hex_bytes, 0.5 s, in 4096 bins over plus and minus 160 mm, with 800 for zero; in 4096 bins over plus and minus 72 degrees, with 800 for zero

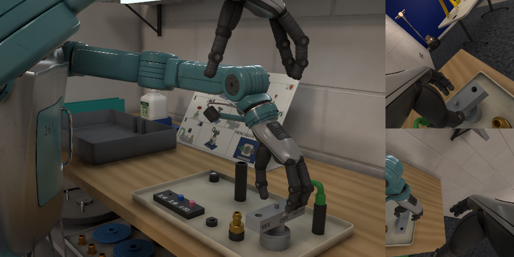R 84 47 553, 0 100 0, 100 0 10, 96, tips 15 -12 123, 21 106 124, 4 106 125. L 153 284 658, 0 100 0, -62 0 78, 47, tips 16 -17 124, 24 -80 125, 6 -79 125. Base. Camera 381, 0 23 97, 100 -1 0

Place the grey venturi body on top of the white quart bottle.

8008008008008008000008008008008008008008008008007F28029197FC7EF7FF7BA7F37F68088008137FA80080E806800800800
